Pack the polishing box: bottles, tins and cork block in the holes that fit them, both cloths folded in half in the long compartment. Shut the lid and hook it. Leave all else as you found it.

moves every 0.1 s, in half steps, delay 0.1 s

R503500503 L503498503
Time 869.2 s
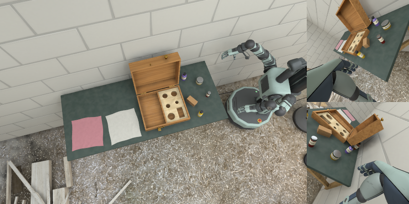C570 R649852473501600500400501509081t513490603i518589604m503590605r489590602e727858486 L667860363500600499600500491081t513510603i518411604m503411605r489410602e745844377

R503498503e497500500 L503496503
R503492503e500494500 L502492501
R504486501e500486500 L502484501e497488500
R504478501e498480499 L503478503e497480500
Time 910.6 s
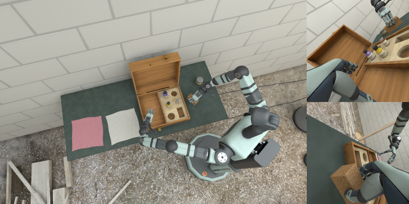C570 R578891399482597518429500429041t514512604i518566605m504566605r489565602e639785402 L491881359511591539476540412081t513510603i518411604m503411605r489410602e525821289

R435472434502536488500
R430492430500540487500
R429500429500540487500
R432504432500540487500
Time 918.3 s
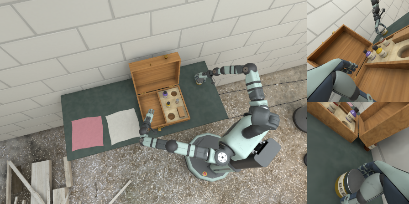C570 R600904450500600500403500526068t513500605i518580606m503582605r490581602e662802417 L491881359511591539476540412081t513510603i518411604m503411605r489410602e525821289

Rt500503500i500496500m500494500r500492500
Rt500504499i500494499m500492500r500490500
Rt500508500i500491500m500490500r500489500
Rt500510500i500501500m500489500r500489500
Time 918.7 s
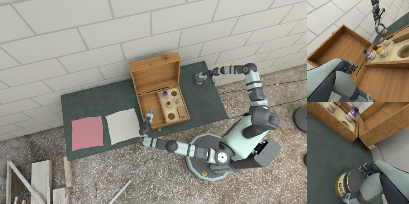C570 R600904450500600500403500526057t513505605i518575605m503574605r490572602e662802417 L491881359511591539476540412081t513510603i518411604m503411605r489410602e525821289

Rt500504500i500499500m500501500r500499500
Rt500512499i499494500m500499499
Rt500519498i499489500m500497499r500504500
R499484494t500519498m500494499r500501500
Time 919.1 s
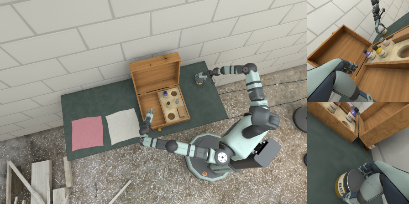C570 R600904450500600500403500526055t513507605i518574605m503574605r490568602e662802417 L491881359511591539476540412081t513510603i518411604m503411605r489410602e525821289

R494456488t501519498i500487500m500492500r500497500e508472493
R480438471i500487499m500492499r500497500e506456487
R463434444
R448442424r500498500
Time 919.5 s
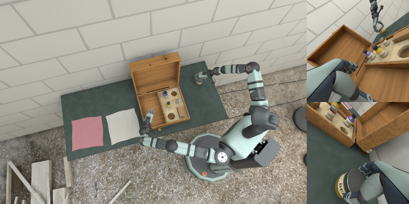C570 R597895446500600500403500526054t513507605i518574605m503574605r489568602e664797416 L491881359511592539476540412081t513510603i518411604m503411605r489410602e525821289

R443448418
R444452416
R444452416
R443456418
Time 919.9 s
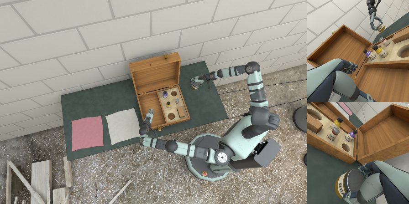C570 R585885429500600500403500526054t513507605i518573605m503573605r489567602e658786410 L491882359511591539476540412081t513510603i518411604m503411605r489410602e525821289

R443460418
R442464416
R439468417e446484461
R436474417e443490462
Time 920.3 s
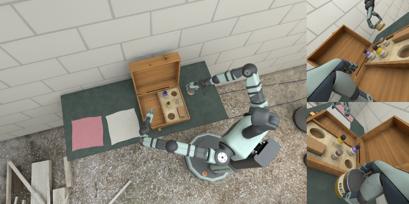C570 R572877411500600501403500526054t513507605i518573605m503573605r489567602e648778402 L491881359511591539476540412081t513510603i518411604m503411605r489410602e525821289

R436480417
R434486416
R433490417
R433494417
